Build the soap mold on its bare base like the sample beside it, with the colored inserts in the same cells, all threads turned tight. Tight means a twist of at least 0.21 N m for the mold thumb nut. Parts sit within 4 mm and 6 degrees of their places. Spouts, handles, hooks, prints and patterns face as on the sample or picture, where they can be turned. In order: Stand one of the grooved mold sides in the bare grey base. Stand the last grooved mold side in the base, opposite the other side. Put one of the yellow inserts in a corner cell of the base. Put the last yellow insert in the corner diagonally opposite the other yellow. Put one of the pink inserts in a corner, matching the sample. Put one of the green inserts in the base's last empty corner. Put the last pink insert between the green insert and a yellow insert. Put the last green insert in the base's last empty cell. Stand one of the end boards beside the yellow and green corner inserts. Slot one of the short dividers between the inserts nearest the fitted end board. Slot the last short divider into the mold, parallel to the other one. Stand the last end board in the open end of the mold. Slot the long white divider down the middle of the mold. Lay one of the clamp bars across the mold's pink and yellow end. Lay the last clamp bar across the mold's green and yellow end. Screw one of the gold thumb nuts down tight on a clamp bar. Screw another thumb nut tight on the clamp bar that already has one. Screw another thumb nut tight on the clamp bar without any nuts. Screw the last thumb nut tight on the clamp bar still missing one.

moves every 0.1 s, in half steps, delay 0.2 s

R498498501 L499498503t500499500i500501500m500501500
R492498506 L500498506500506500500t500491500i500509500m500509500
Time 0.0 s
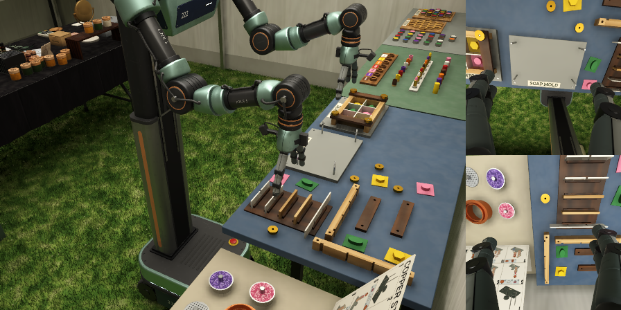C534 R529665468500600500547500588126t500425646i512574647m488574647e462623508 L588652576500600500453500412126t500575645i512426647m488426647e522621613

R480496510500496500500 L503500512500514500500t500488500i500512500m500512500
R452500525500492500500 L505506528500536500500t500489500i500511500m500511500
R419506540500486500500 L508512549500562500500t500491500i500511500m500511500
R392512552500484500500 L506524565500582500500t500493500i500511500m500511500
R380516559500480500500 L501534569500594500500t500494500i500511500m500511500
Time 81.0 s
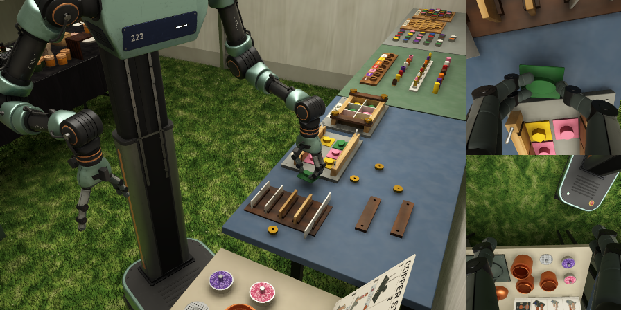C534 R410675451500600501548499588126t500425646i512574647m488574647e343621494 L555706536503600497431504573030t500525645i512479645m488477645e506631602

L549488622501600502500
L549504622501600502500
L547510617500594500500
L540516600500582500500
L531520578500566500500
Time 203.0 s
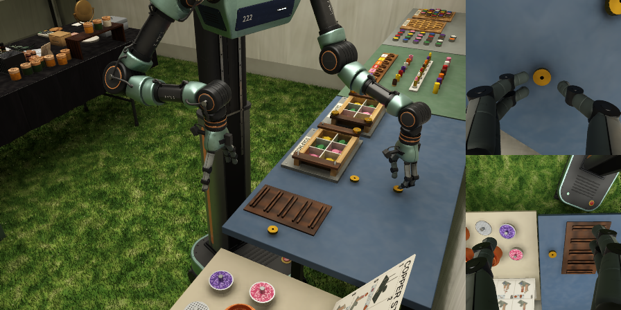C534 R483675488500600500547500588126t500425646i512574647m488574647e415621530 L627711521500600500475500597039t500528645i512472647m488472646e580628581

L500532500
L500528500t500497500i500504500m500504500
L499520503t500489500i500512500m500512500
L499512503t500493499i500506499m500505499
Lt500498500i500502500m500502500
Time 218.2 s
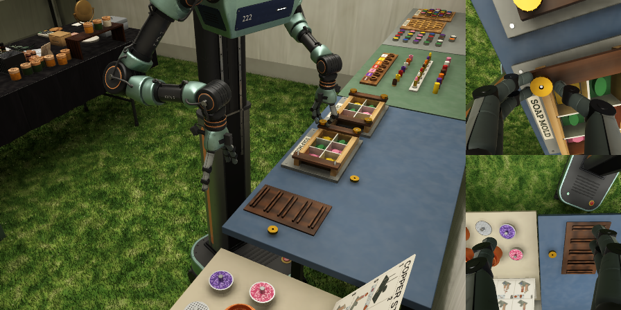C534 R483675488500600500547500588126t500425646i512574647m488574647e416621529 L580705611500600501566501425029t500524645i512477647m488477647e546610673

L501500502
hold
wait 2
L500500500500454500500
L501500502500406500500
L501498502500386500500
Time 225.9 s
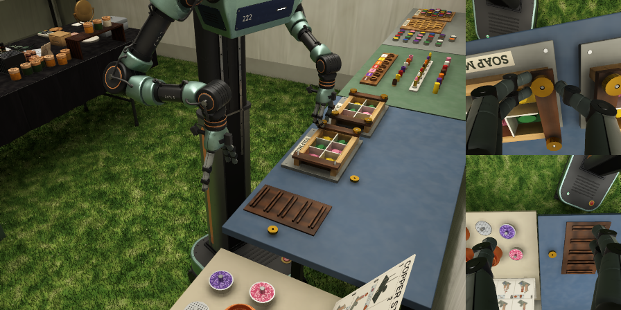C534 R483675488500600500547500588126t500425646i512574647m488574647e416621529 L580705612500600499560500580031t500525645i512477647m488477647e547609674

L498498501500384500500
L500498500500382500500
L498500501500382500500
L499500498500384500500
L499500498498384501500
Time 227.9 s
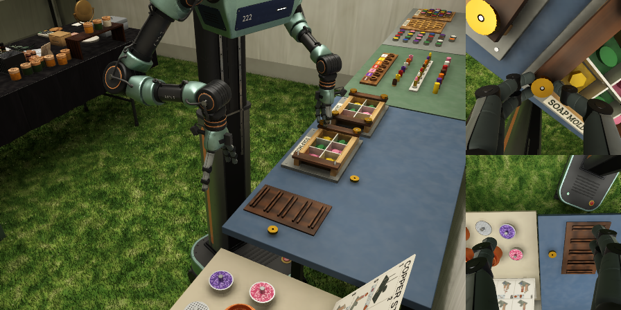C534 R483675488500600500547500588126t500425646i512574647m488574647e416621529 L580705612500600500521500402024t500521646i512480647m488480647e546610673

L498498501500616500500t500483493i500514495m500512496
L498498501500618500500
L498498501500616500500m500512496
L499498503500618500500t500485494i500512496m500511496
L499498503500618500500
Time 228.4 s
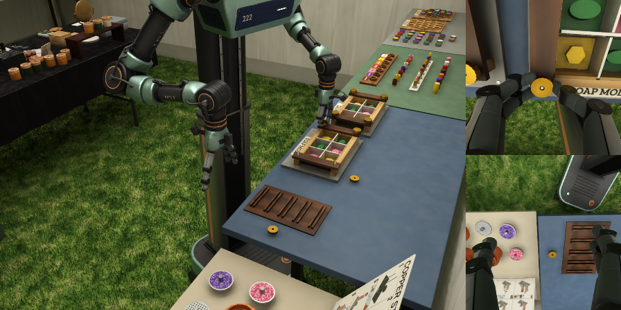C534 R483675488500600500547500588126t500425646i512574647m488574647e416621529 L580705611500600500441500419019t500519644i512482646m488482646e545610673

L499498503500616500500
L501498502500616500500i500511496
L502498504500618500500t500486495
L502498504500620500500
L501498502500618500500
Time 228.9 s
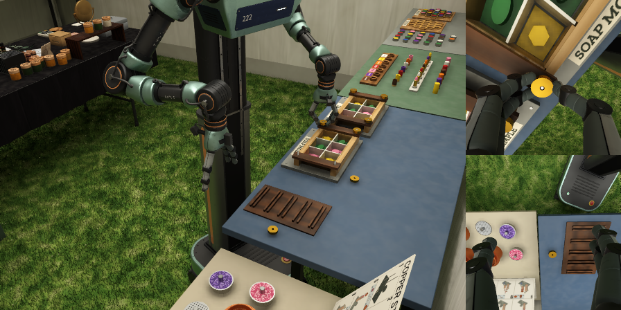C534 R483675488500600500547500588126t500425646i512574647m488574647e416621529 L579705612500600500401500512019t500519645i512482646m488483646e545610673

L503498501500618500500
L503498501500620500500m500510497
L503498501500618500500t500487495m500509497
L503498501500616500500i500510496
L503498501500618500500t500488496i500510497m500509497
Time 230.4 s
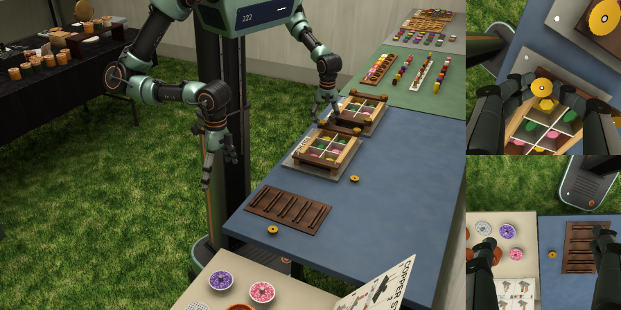C534 R483675488500600500547500588126t500425646i512574647m488574647e416621529 L580705612500600500599500483020t500519645i512482647m488482646e547610674

L499498498500578500500t500502500i500498500m500498500
L500498500500536500500t500503500i500497500m500497500
Lt500504500i500497500m500496500
Lt500503500
L500500500500496500500i500498500
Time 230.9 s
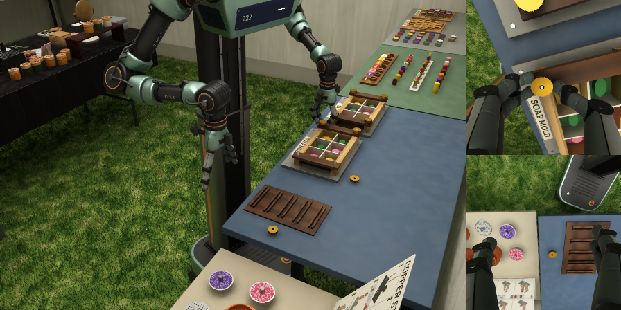C534 R483675488500600500547500588126t500425646i512574647m488574647e416621529 L580705611500600500566500425026t500522645i512479647m488479647e546610673

L500500500500462500500
L501500502500420500500t500501500
L501500502500394500500
L499500503500386500500
L499498503500384500500
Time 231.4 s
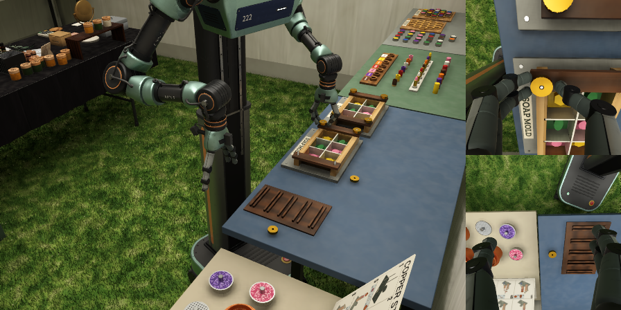C534 R483675488500600500547500588126t500425646i512574647m488574647e416621529 L580705612500600500589500455031t500524645i512477647m488476647e546610673

L501498502500386500500
L501500502500388500500
L501500502500386500500
L499500503500386500500
L498498501500386500500i500499500
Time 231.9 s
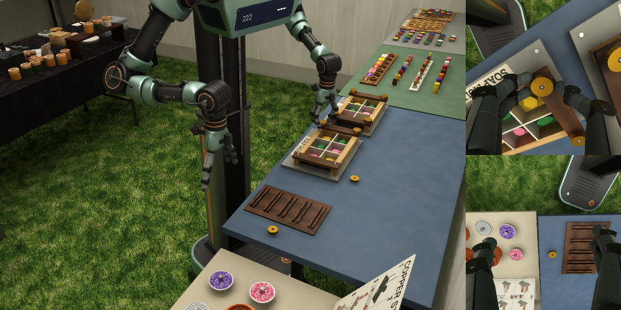C534 R483675488500600500547500588126t500425646i512574647m488574647e416621529 L580705612500600500579500562031t500525645i512477647m488476647e547609674

L498498501500386500500
L498498501500386500500
L498500501500386500500
L498500501500384500500
L500500500500386500500
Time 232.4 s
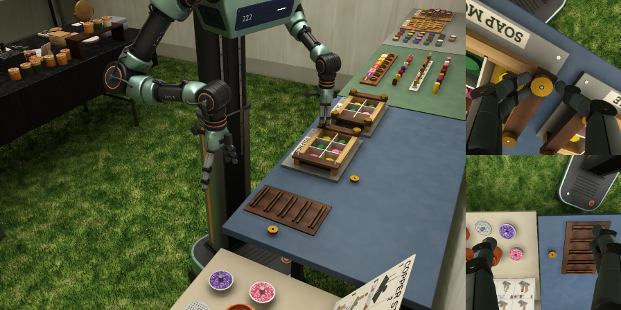C534 R483675488500600500547500588126t500425646i512574647m488574647e416621529 L580705612500600500497500600032t500525645i512476647m488476647e546609674

L499500498500386500500
L499500498500386500500
L499498498500386500500
L499498498500386500500
L499500498500386500500
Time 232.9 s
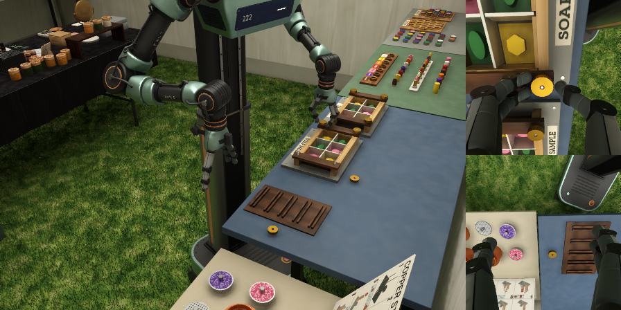C534 R483675488500600500547500588126t500425646i512574647m488574647e416621529 L579705612500600500408500539032t500525645i512476647m488476647e545610673

L500500500500388500500
L500500500500386500500t500498500i500502500m500502500
L502498499500386500500t500490500i500510500m500510500
L502498499500386500500t500494499i500504499m500504499
L502500499500418500500t500484494i500513496m500513496
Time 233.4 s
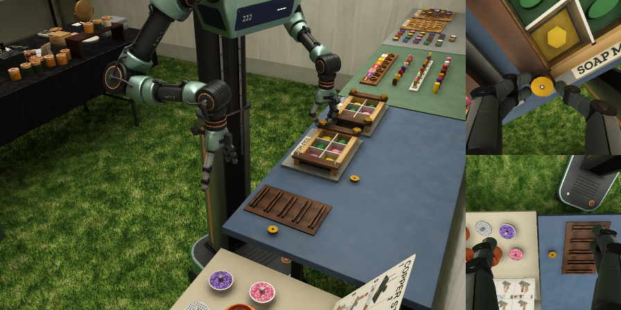C534 R483675488500600500547500588126t500425646i512574647m488574647e416621529 L579705612500600500413500451030t500524645i512477646m488477647e545610673

L500500500500462500500t500475487i500519492m500518492
L500498500500524500500t500471485i500522491m500522491
L498498501499578498500t500473486
L499498503499606498500t500479490i500516494m500516494
L501498502500614500500t500481492i500515495m500514495
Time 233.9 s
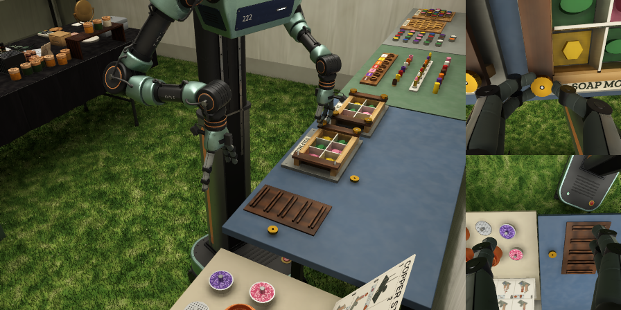C534 R483675488500600500547500588126t500425646i512574647m488574647e416621529 L579705612500600500433500426018t500518644i512483646m488483645e545610673

L501498502500616500500
L501498502500614500500
L501498502500612500500
L501498502500612500500
L501498502500612500500
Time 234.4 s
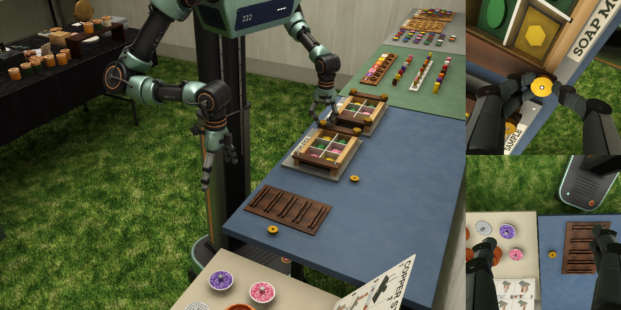C534 R483675488500600500547500588126t500425646i512574647m488574647e416621529 L579705612500600500404500529019t500518644i512482646m488483646e545609673

L501498502500614500500
L501498502500614500500
L501498502500614500500
L502498499500616500500
L502498499502614499500
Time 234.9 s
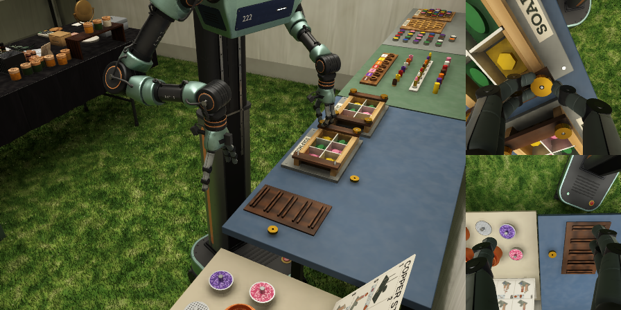C534 R483675488500600500547500588126t500425646i512574647m488574647e416621529 L580705612500600499475501597018t500518644i512482646m488483646e546609674

L500498500502614499500
L500498500500614500500
L500498500500616500500
L500498500500616500500t500480491i500516494
L500498500500616500500
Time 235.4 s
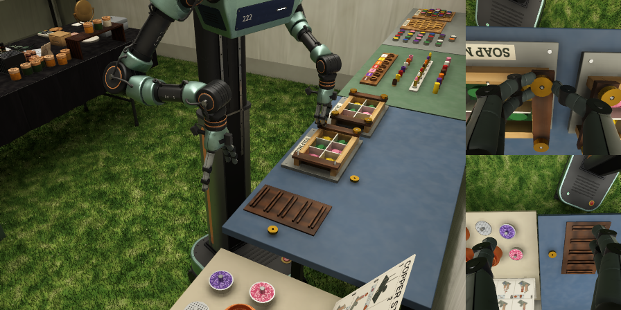C534 R483675488500600500547500588126t500425646i512574647m488574647e416621529 L580705612500600500562500579018t500518644i512482646m488483646e546609674

L500498500500614500500
L500498500500614500500
L500498500502610499500t500478489i500518492m500517493
L500498500502578499500t500475487i500521491m500519492
L499498503500536500500t500472485i500523490m500521491
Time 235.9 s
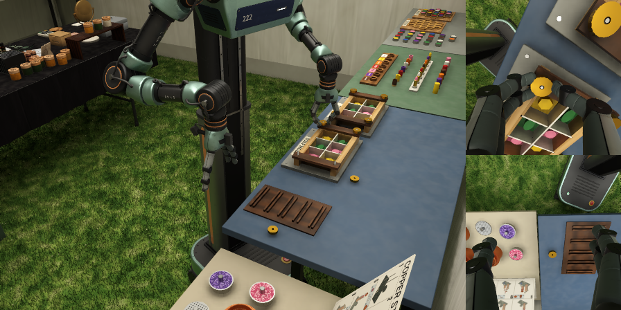C534 R483675488500600500547500588126t500425646i512574647m488574647e416621529 L580705612499600500599501488018t500518644i512482646m488483646e547610674

hold
hold
L499496503500498500500t500483493i500514495m500513496
L499496503500496500500t500497499i500503499m500502499
L499498503500494500500t500501500i500499500m500499500
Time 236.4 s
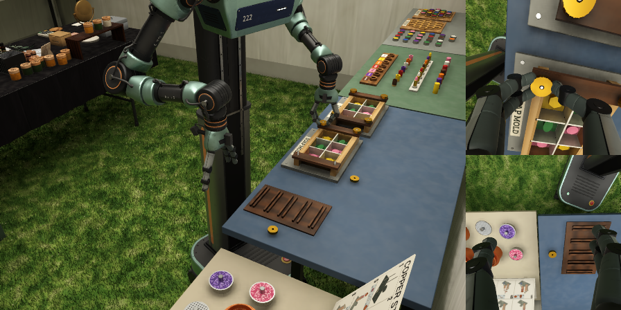C534 R483675488500600500547500588126t500425646i512574647m488574647e416621529 L580705612499600500593501464018t500518644i512483646m488483646e547610673

L501498502499488498500t500502500i500497500m500498500
L501498502500462500500t500503500i500496500m500497500
L501498502500434500500i500497500
L501500502500420500500m500498500
L500500500500418500500t500497500i500504500m500503500
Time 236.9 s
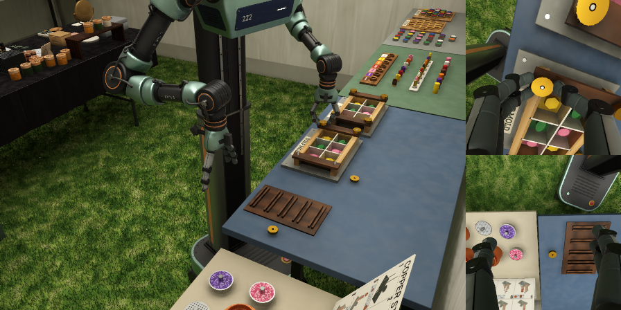C534 R483675488500600500547500588126t500425646i512574647m488574647e416621529 L580705612499600500599501484025t500521645i512479646m488480646e547610674

L500500500500416500500
L500500500500422500500
L500500500500448500500t500501500i500501500m500499500
L500500500500478500500t500490497i500507498m500508498
L502498499500514500500t500479491i500515494m500516494
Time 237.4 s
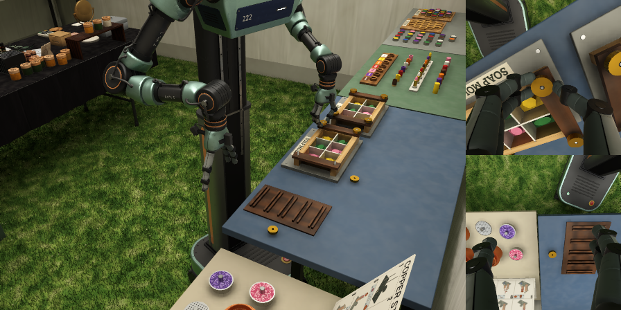C534 R483675488500600500547500588126t500425646i512574647m488574647e416621530 L580705612500600500584500555023t500520645i512482646m488480647e547609674

L502498499500544500500t500476489i500517493m500519493
L501498497500566500500t500480491i500515494m500516494
L499498498500574500500t500478489i500517493m500518493
L500498500500580500500t500476488i500521492m500519492
L498498501500576500500t500473485i500524490m500521491
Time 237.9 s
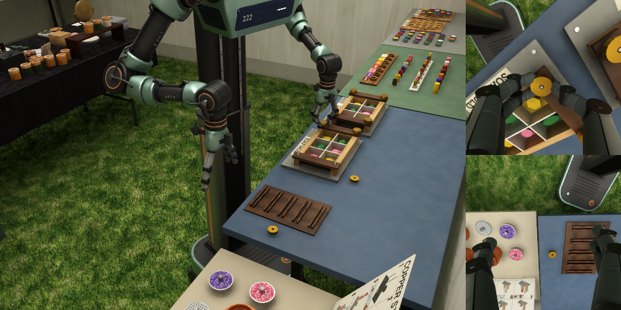C534 R483675488500600500547500588126t500425646i512574647m488574647e416621530 L580705612500600500596500527019t500518644i512482646m488483646e547610674

L499498503500550500500
Li500525489m500519491
Lt500474486i500526488m500517492
hold
L499500509502500499500t500480491i500521492m500512495
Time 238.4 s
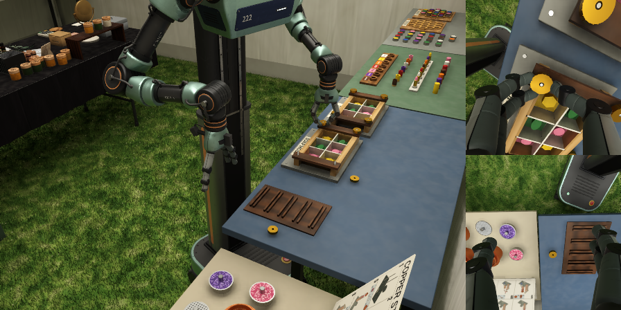C534 R483675487500600501547499588126t500425646i512574647m488574647e416621529 L580705611499600499599500484017t500517644i512480646m488486645e547610673

L499500509502496499500t500493498i500507498m500504499
L499498509502492499500t500501500i500499500m500499500
L499498509500492500500t500502500i500498500m500498500
L499498509500492500500t500503499i500497500m500497499
L501496508t500503500i500496500m500496500
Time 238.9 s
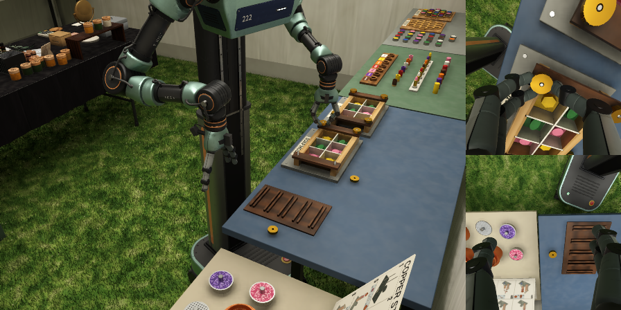C534 R483675487500600500547499588126t500425646i512574647m488574647e416621529 L580705611500600500599500487021t500519645i512478647m488484646e546610673

L500494506t500507500i500495500m500491500
L500486504t500509501m500490500
L500472500t500506501
L502450499t500502501m500497501
L502438499
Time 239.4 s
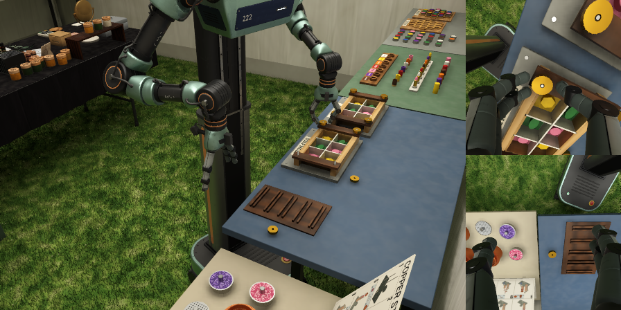C534 R483675488500600500547500588126t500425646i512574647m488574647e416621530 L580702612500600500599500489038t500528645i512473647m488473646e548608675

L500450500
L500472500m500501500
L500488500
hold
hold
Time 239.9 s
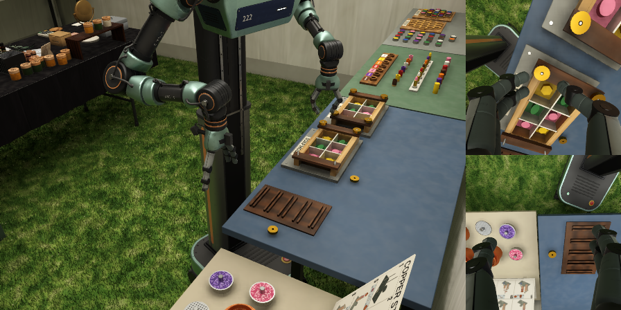C534 R483675488500600500547500588126t500425646i512574647m488574647e416621530 L581692612500600500599500490038t500528645i512473647m488473647e556602680

hold
B499497497
L500500500 B495489487
B488478473
B481467459
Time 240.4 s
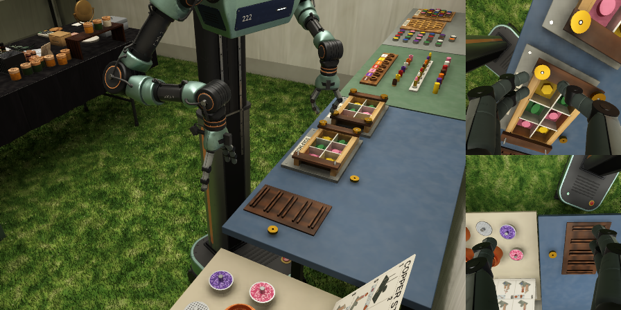C534 R482675488500600500548500588126t500425646i512574647m488574647e415621530 L580692611500600500599500489038t500528645i512473647m488473647e556601680

B475457446
B471450438
B468446432
B467444429
B467444429
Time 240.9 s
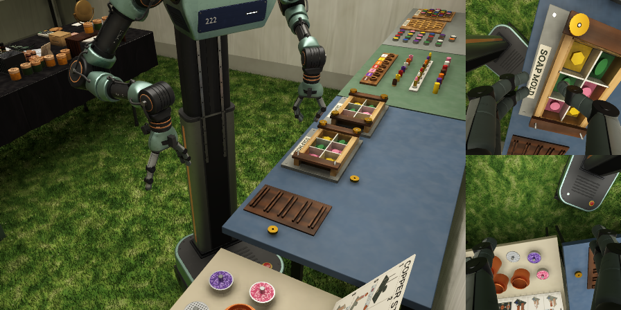C534 R440675489500600501563499578126t500425646i512574647m488574647e386620540 L559691593500600500596500471038t500528645i512473647m488473647e549601668

B468447432
B472454440
B477461449
B483469461
B489480475
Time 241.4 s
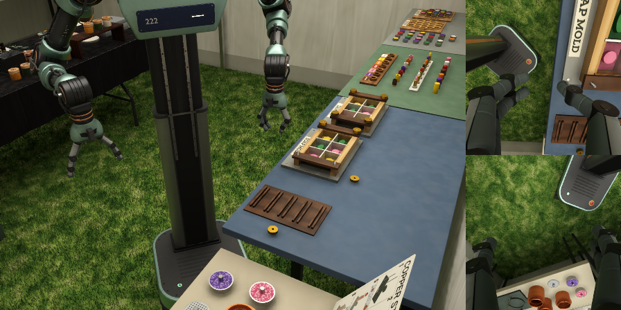C534 R382675506501600500581499559126t500425646i512574647m488574647e340621572 L523691575500600500585500448038t500528645i512473647m488473647e532601648

B496492490
hold
hold
hold
hold
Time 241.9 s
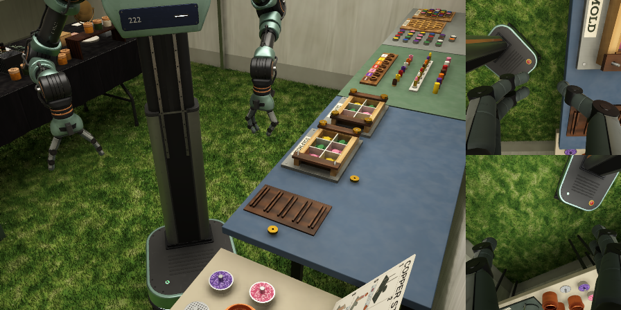C534 R373675510501600500583500555126t500425646i512574647m488574647e334621578 L518692573500600500583500444038t500528645i512473647m488473647e530601645

hold
L500498500500492500500t500501500 B500500500
L513498495500478500500
L532500484500450500500
L548502475500424500500
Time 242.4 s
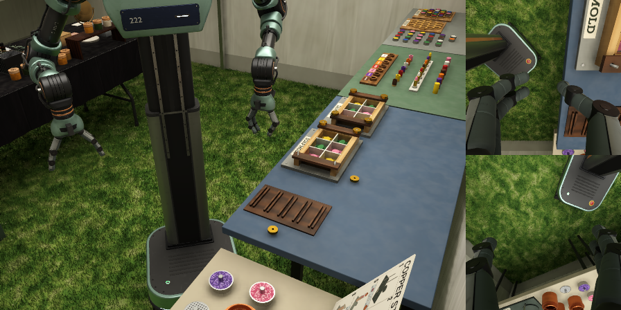C534 R373675510501600500583499555126t500425646i512574647m488574647e334621578 L518691573500600500585500447038t500528645i512473647m488473647e530601645

L556500472500410500500
L556498472500404500500
L555498470500400500500
L555498470500400500500
L559500471500398500500
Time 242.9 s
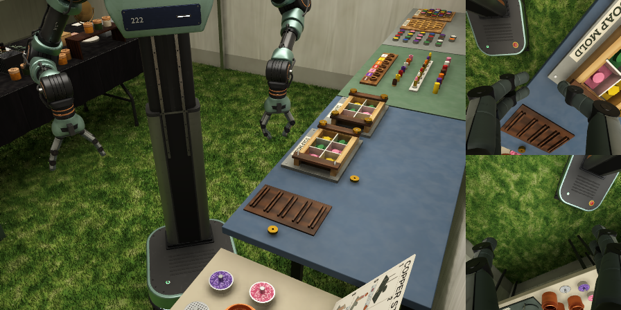C534 R374675509500600500583500555126t500425646i512574647m488574647e334621578 L531692567500600500599500517039t500529645i512473647m488473647e549596635

L561500470500396500500
L559498471500396500500
L557498472500398500500
L557498472499398498500
L556498472499398498500
